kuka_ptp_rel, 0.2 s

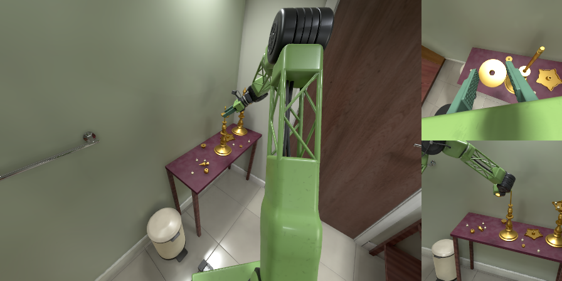R joints 16 34 96 -121 -62 62, 899 -44 1078, 27 71 -65, 93 -38 -2, 55. Torso joints 566. Base. Head -9 35. Camera 27 181 1504, 81 -12 -58, -15 -99 0

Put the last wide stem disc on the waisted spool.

PTP_REL {A1 -0.36, A2 1.05, A3 -7.74, A4 -6.23, A5 -2.25, A6 7.17}
GRIP(45.6)
